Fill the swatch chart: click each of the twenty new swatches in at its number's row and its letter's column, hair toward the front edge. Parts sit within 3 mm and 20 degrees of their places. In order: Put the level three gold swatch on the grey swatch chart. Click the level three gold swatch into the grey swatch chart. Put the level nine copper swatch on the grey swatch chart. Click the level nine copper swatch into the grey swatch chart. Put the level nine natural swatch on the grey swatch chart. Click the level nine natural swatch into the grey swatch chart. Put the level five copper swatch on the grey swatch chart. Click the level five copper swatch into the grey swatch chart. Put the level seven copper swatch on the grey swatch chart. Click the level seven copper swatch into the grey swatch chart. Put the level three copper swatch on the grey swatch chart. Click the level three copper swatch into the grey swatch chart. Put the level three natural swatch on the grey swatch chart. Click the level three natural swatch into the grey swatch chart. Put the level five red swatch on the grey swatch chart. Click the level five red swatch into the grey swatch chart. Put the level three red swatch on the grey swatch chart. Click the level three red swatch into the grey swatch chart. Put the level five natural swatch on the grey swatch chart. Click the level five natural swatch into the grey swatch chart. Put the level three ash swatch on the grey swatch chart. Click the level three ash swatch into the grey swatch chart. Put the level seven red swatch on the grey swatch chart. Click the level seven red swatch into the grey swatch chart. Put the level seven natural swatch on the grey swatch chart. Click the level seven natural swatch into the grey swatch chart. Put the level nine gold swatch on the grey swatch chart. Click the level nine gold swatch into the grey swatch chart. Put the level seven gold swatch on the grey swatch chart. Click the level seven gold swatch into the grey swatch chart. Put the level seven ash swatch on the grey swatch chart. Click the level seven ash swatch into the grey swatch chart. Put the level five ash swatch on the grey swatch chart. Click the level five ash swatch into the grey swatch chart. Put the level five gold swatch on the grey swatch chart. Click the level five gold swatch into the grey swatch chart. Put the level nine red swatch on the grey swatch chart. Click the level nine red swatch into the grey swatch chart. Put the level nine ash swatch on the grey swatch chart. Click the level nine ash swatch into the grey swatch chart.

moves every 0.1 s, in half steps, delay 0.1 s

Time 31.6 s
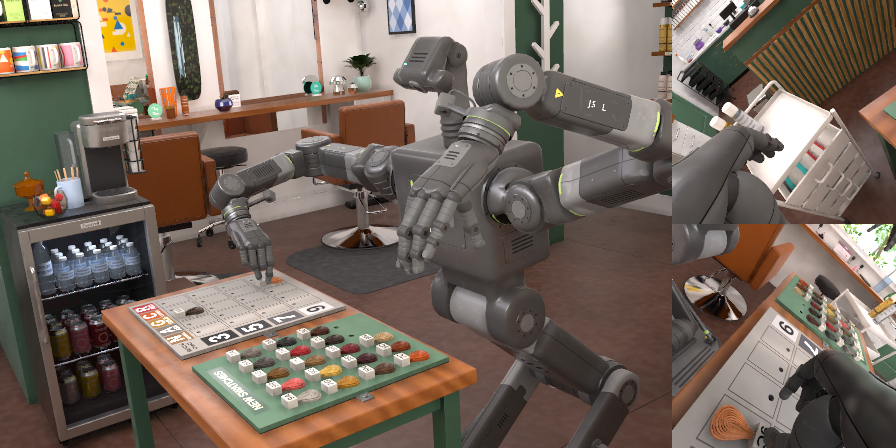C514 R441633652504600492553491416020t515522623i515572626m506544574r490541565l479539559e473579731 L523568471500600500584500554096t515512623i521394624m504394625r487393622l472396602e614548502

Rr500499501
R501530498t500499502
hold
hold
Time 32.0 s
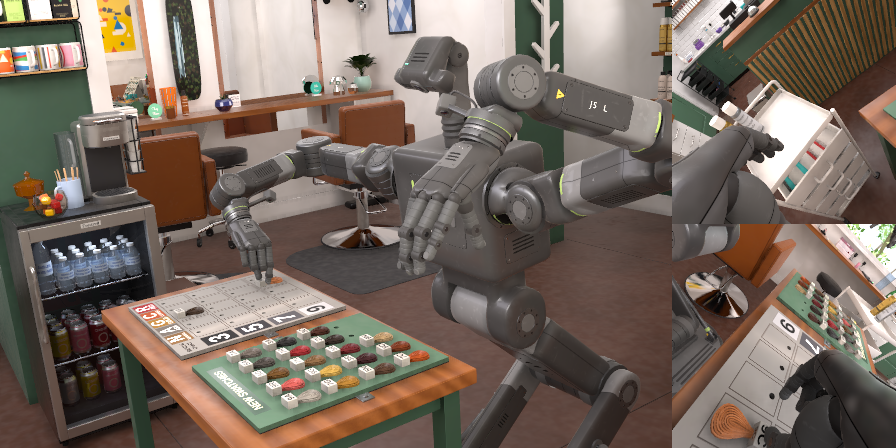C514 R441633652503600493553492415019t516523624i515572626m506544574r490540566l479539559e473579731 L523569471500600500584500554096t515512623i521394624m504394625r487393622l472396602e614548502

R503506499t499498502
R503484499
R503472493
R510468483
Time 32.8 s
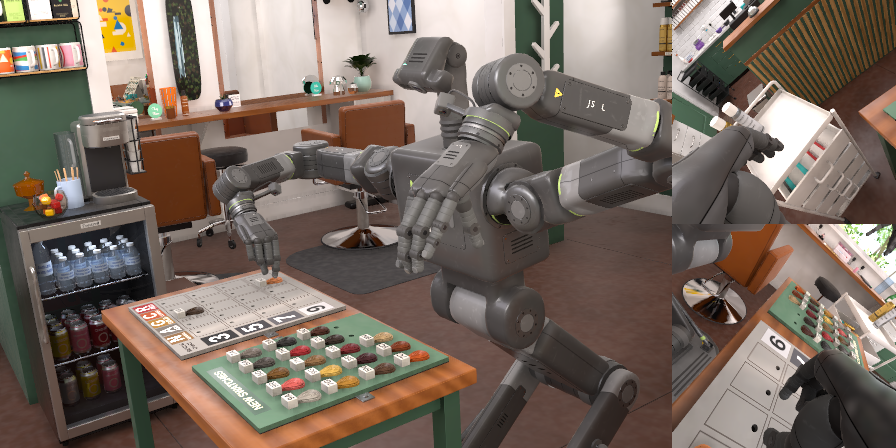C514 R449627640505600493553491416020t515522625i515572626m506544574r490540566l479539559e469582728 L523568471500600500584500554096t515512623i521394624m504394625r487393622l472396602e614548502

R568500388503500503500
R570498389
R570498389502502501500
R571498387502502501500
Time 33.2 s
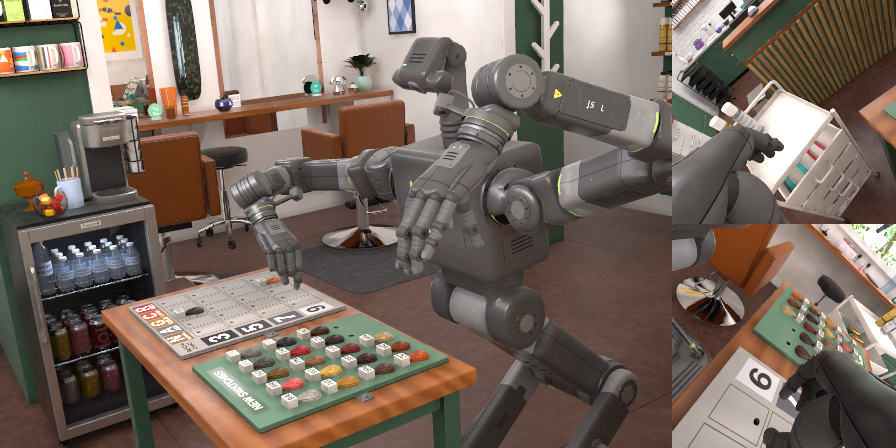C514 R463627618503600495553494416020t515522625i515572626m506544574r490540566l479539559e456591715 L523568471500600500584500554096t515512623i521394624m504394625r487393622l472396602e614548502

R573498388e431534381
R572498390501500503500e437524373
R572498390503500503500
R570500389
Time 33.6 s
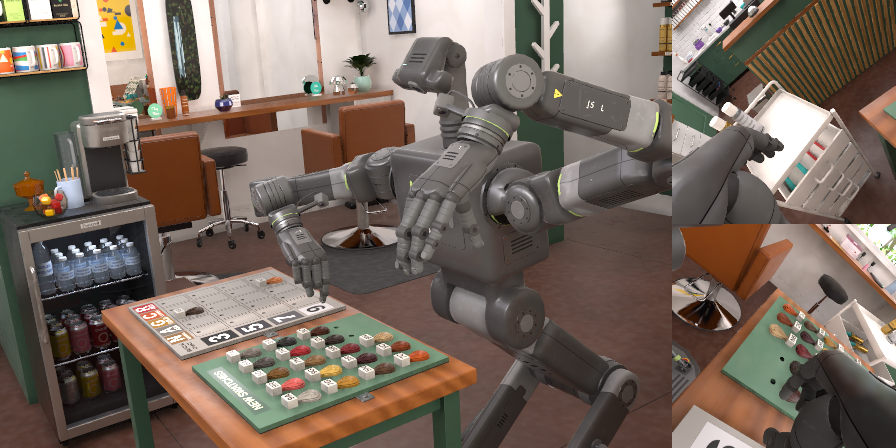C514 R477627595501600497553497416020t515522625i515572626m506544574r490540566l479539559e443597689 L523569471500600500584500554096t515512623i521394624m504394625r487393622l472396602e614549502

R570498389502502501500
R570498393502502501500
R563500404502500501500
R555504417501500503500
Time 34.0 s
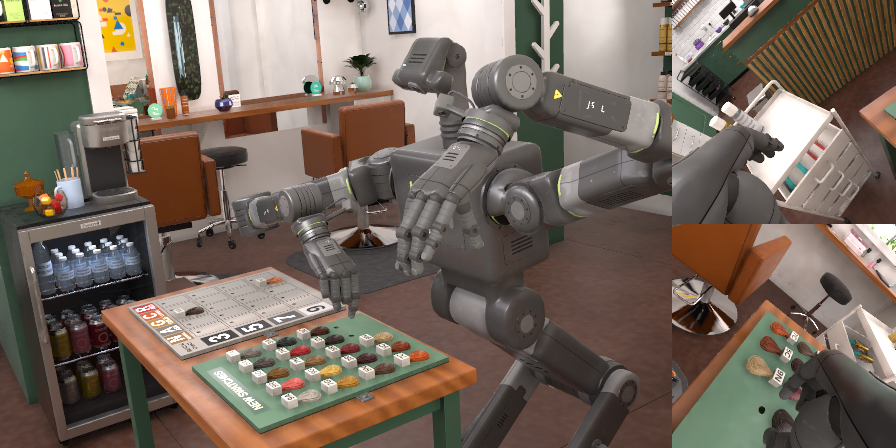C514 R491627573501600499553499415020t515522625i515572626m506544574r490540566l479539559e439599658 L523569471500600500584500554096t515512623i521394624m504394625r487393622l472396602e614548502

R540508441
R526510461
R512508483
R504504495
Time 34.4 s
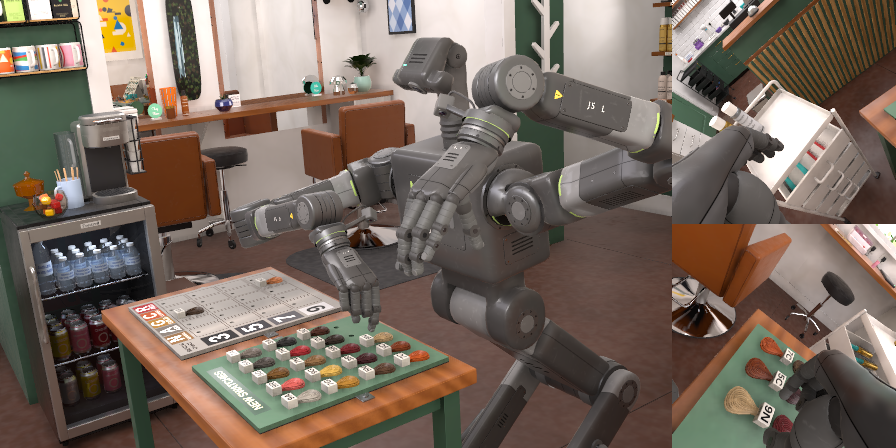C514 R497629564500600500553500415020t515522625i515572626m506544574r490540566l479539559e441600647 L523569471500600500584500554096t515512623i521394624m504394625r487393622l472396602e614548502

R501500503500500500500
hold
hold
hold
hold
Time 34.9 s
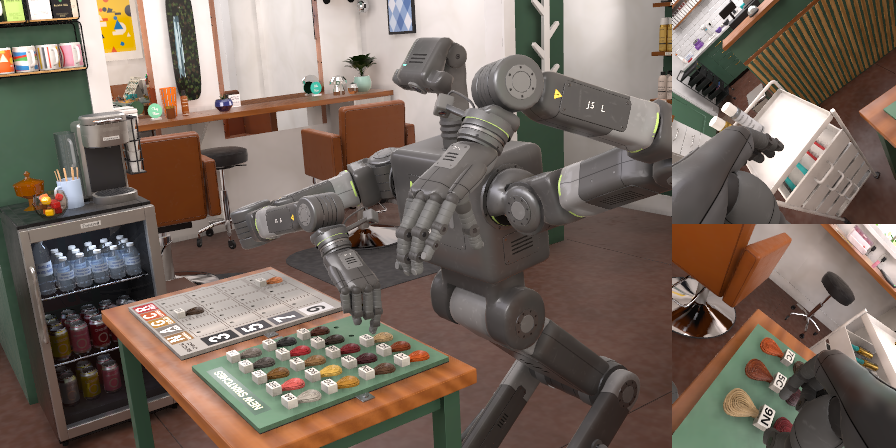C514 R497629564500600500553500415020t515522625i515572626m506544574r490540566l479539559e441600646 L523569471500600500584500554096t515512623i521394624m504394625r487393622l472396602e614548502

R500498504
hold
hold
hold
R501512503e501502503
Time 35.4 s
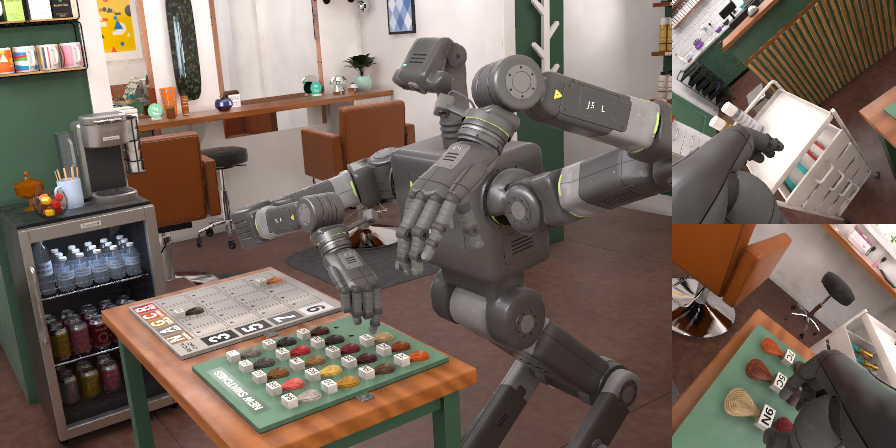C514 R497629564500600500553500415020t515522625i515572626m506544574r490540566l479539559e441600647 L523569471500600500584500554096t515512623i521394624m504394625r487393622l472396602e614548502

R501528503t500503500i500496500e502510505
R501534503t500505500i500494500
R501528503i500494500
R501516503t500505500i500494500
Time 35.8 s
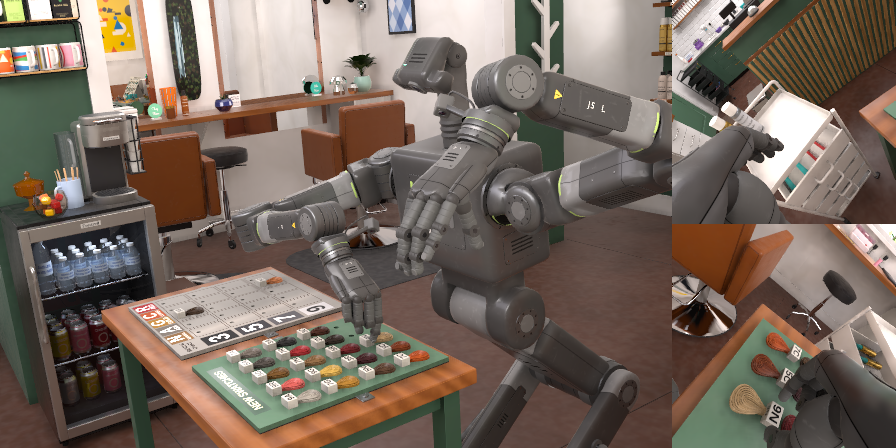C514 R498635564500600500553500415014t515526625i515567626m506544574r490540566l479539559e442602648 L523569471500600500584500554096t515512623i521394624m504394625r487393622l472396602e614548502

R499508502t499505500i500494500
Ri500493500
Rt500503499i501495498
R499498502t501510497i502489496m500500498r500501498l500501498
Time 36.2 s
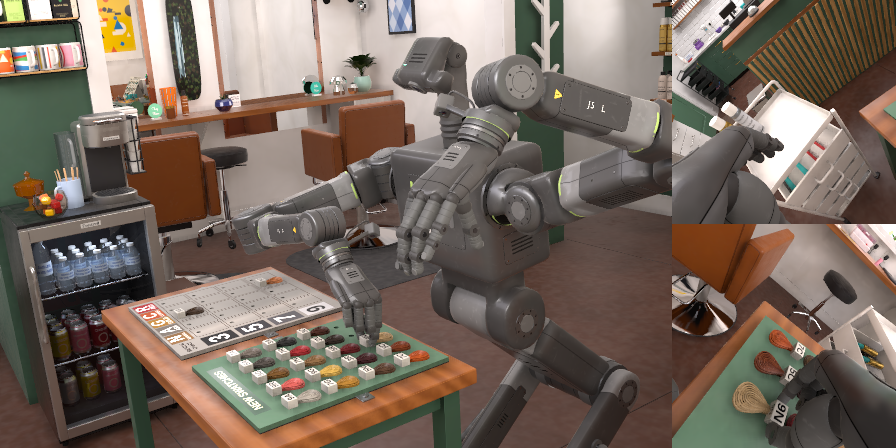C514 R498636564500600500553500415011t515528625i515563626m506544574r490540566l479539559e442603648 L523569471500600500584500554096t515512623i521394624m504394625r487393622l472396602e614548502

R498496504t502517495i503484494m500500497r500500497l501500497
R499490502t502518494i502484494
R499484502t502518494i502483494m500500497r500500497l501501497
R499474502m500500497r500500497l501501497
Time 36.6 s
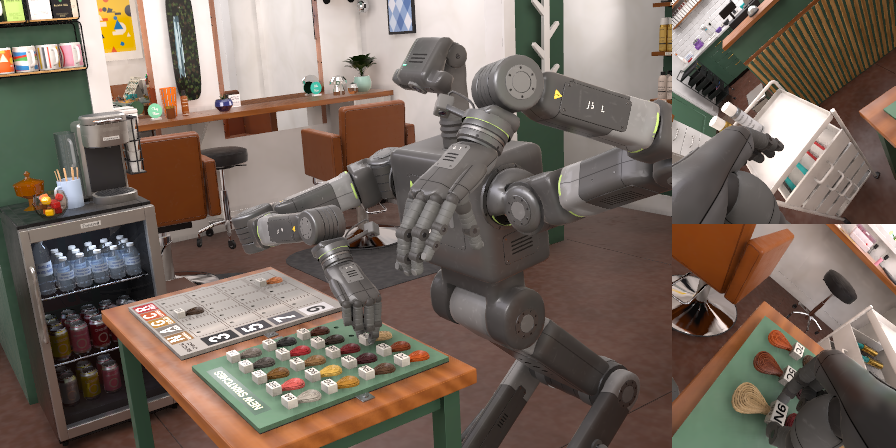C514 R497635564500600500553500415009t515529624i515562625m506544571r490540563l479539556e442602648 L523569471500600500584500554096t515512623i521394624m504394625r487393622l472396602e614548502

R498466505t502517495m500500497
R487460523m500500497r500500497l500500498
R475458546
R455470574m500500497r500501497l500500498
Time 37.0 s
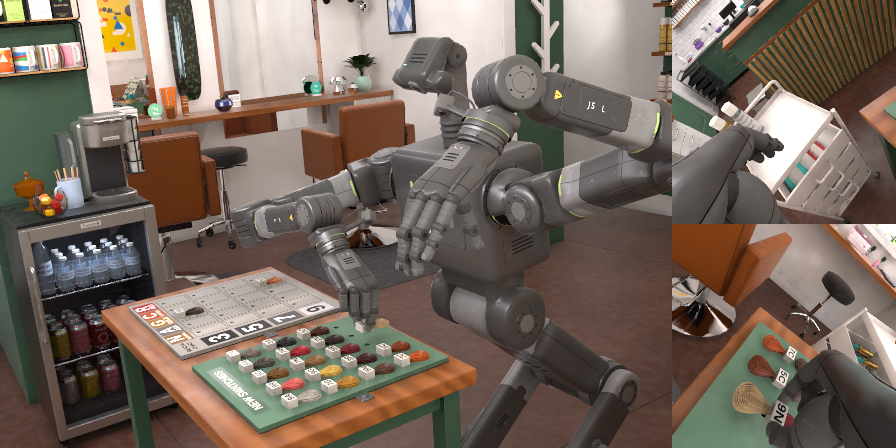C514 R495628568500600500553500415009t515529624i515562625m506544567r490540559l479540553e440598651 L523569471500600500584500554096t515512623i521394624m504394625r487393622l472396602e614548502

R440484598
R433496610m500500497r500501498l500501498
R433498610
R431500609e526484641
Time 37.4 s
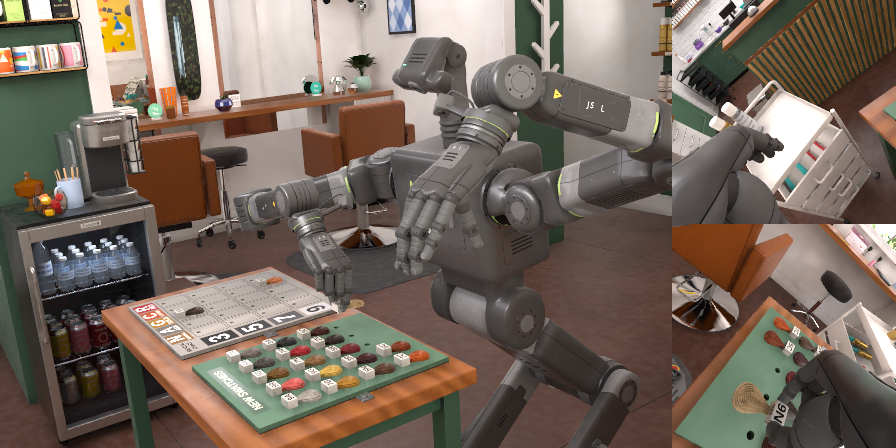C514 R482626588500600499553500415009t515529624i515562625m506544564r490541557l479541551e440597678 L523568471500600500584500554096t515512623i521394624m504394625r487393622l472396602e614548502

R432498607m500501498r500501499l500501499e537476636
R431498609
R433500610
R438504599r499501499
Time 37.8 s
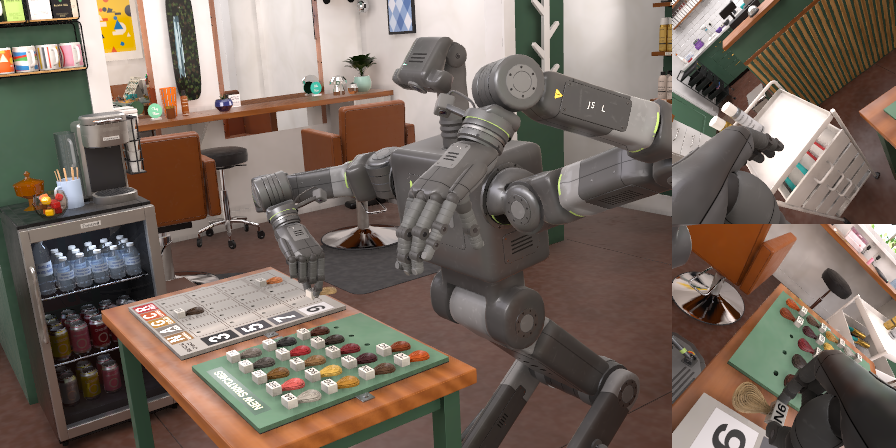C514 R468626610500600499553500415010t515529624i515562625m506545563r490542556l478542551e450592705 L523569471500600500584500554096t515512623i521394624m504394625r487393622l472396602e614548502

R448508582
R464518556
R478522534
R489518515
